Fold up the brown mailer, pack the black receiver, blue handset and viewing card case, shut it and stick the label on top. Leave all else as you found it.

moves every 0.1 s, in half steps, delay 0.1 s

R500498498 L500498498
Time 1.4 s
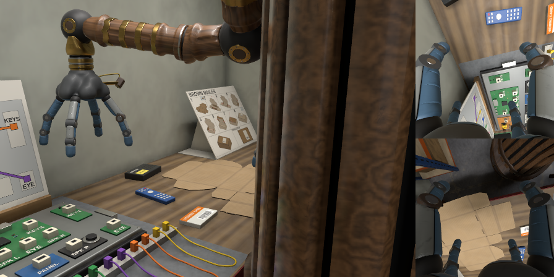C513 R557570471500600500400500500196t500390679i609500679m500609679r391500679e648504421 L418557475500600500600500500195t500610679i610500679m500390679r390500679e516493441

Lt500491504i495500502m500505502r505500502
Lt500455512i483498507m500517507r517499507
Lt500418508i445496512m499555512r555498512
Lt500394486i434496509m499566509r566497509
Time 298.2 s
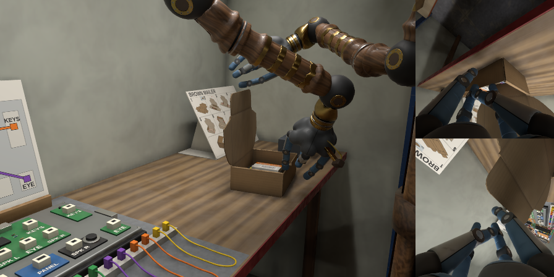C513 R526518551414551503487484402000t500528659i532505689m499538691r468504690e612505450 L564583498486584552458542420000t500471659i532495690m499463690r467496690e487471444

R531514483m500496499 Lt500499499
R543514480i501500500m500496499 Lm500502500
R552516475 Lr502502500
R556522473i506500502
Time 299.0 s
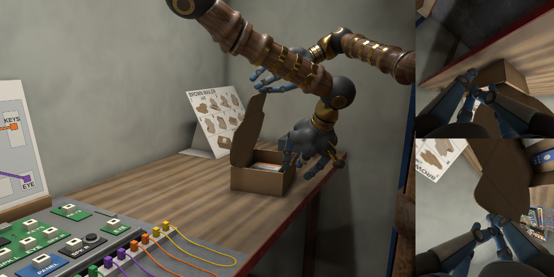C513 R544527544414551504486484402000t500529659i509507681m499536690r468504690e637507443 L565583498485584552457542420000t500471659i532495690m499463690r467496690e487471444

R516564489i541496514m500499500 Lm500502500
R495552496500500500500t500499500i547495515m501496499e509500502
R486536502i535495508m500497499 Lr504503499
R490526500t500502498i528496504 Lm500505499
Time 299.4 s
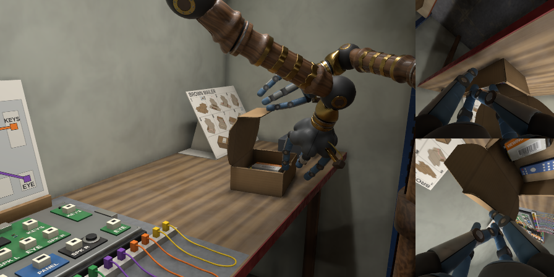C513 R549539542414550504486484402000t500528659i527506688m499537690r468504690e644507441 L565584498485584552457542420000t500471659i532495690m499462691r466496690e487471444

R495514496t500501499 Lt500499499
R500494497 Lr503503499
R502466497i497500500 Lm500505499r504503499
R508448493i488502498m501498500 Lt500499499
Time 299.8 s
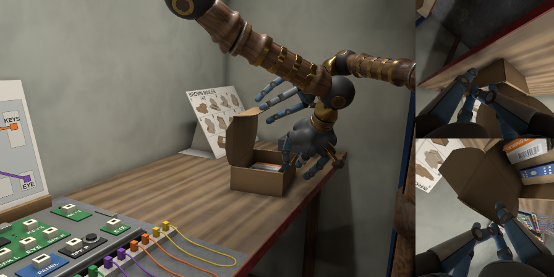C513 R547542542414550504486484402000t500528659i547503692m498536690r468504690e644507441 L564583498485584552457542420000t500472660i532495690m499463691r468496689e487471444

R521442486t500502499i487503498m501497500 Lm500504499r505503499
R528450484i492502498m500498500
R519472489t500502499i499501499m500497500 Lt500500499r505503499
Rt500501499i499500499m500496499 Lm500502499
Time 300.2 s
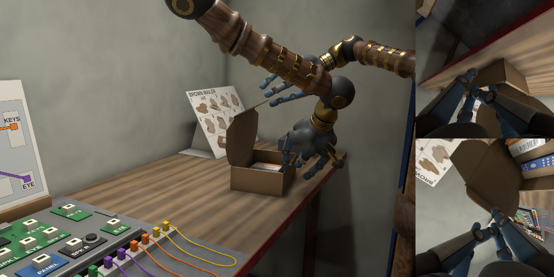C513 R552531540414551504486484402000t500528660i529505690m499537691r468504690e648507440 L564583498485584552457542420000t500472660i532495690m499464690r468496689e487471444

Ri498500499m500494499 Lt500497497
Rt500501499i508500501 Lt500499499r504503499
Rt500501499m500496499 Lm500505499
Rt500500499 Lt500499499m500506499
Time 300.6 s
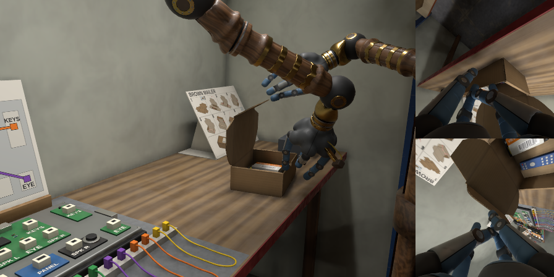C513 R552530540414550504486484402000t500528660i520505687m499537691r468504690e648507440 L564583498485584552457542420000t500471659i532495690m499464690r468496689e487471444

R498498496 Lt500499499m500506499r504503500
Rt500502498 Lt500499499m500501500
Lm500501500
Lt500499499r503503499
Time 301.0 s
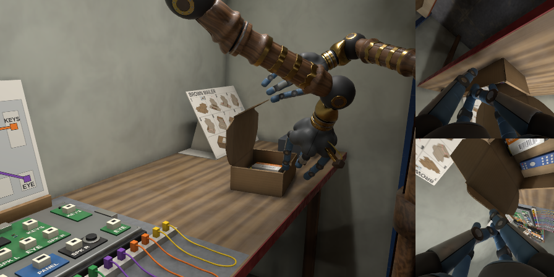C513 R552530540414550504486484402000t500527660i524505688m499535690r468504690e648507440 L564583498485584552457542420000t500472659i532495690m499465690r468496690e487471444

Rm500498499 Lm500501500
R498500499 L497500498r501503500
R516498522m500499500 L487478490500502503500
R535498553t500497503m500499500 L475450483501502506500e470472509
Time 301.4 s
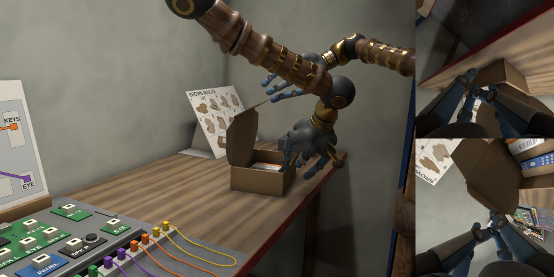C513 R552530540414550504486484402000t500528659i524505688m499536690r468504690e648507440 L564583498485584552457542420000t500472659i532495690m499463690r468496690e487471444

R542498566m500495499 L460444479503500510500r501500499e464468510
R539500564m500499500 L445460470502500514500r500498499e468474503
R536500561500500497500t500501499m500499500 L440472463502500517500r498498500e468480498
R530504562499500494500t500501499m500498500 L437474461504500518500e471482498
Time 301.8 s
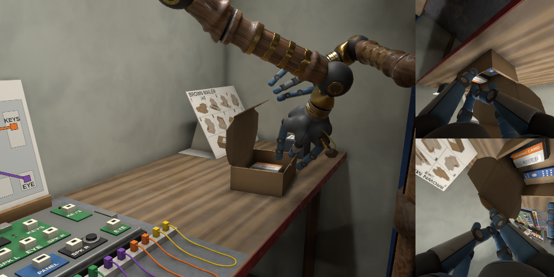C513 R561530554413550504487484402000t500526662i524505688m499535690r468504690e627507447 L556573493480582553453540421000t500472659i532495690m499463690r471498689e480465445

R524512567498500493500 L435476460505502519500e472482496
R515522572495498491500t500501499m500496499 L431474459507502521500t500498499m500503500r500499500e472480496
R500536578493498487500 L422474454506500522500e471480495
R489546580492498484500 L417474453504500524500t500497497m500505499e469478494
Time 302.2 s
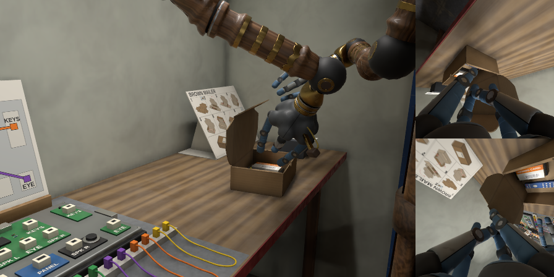C513 R566534569415552501487481403000t500526661i524505688m499535690r468504690e605501465 L541568485471577557447536423000t500472660i532495690m499463691r468497690e473460444

R481548576492496484500e482454595 L419474455504500524500t500499499m500504499e472478493
R479546570494498482500e506462586 L421474459506500522500e461494472
R477544558495500484500e516468574 L424478477504500518500m500504499e440516428
R473542550495500486500e518466568 L428484492502500514500t500500499e430528395
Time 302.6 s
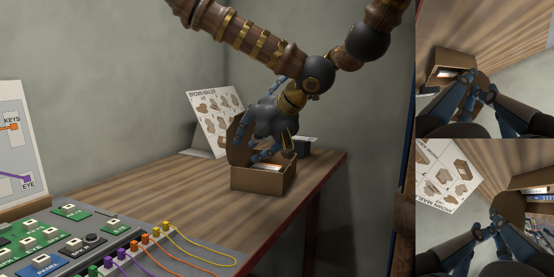C513 R562545586420560494489476404000t500527661i524505688m499535690r468504690e601491487 L522562476459569560441530425000t500472660i532495690m499463691r468496690e464457441

R461546538497500488500e516468558 L426490511503500510500e437516405
R443552521e508474542 L420494534
R445546508501502496500e503482525 L434496540
R470522502 L467498523502500501500
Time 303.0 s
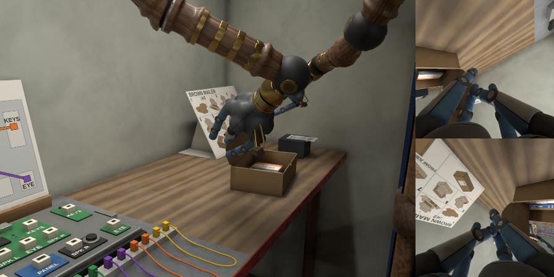C513 R553556594424565491489473404000t500527661i524505688m499535690r468504690e605484500 L506559479455566560439526426000t500473660i532495690m499464690r468496690e451458423

hold
hold
hold
hold
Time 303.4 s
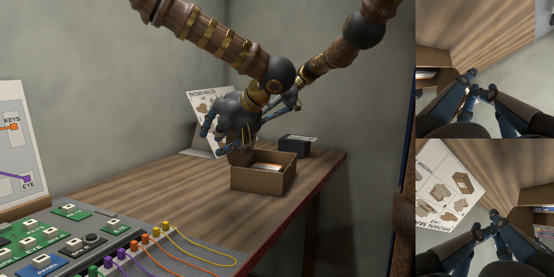C513 R549559595425566491488473404000t500527661i524505688m499535690r468504690e605484500 L501559482455565561439526426000t500473660i532495690m499464690r468496690e449455423

L498500499
R499498502
R499498502
Lt500498499
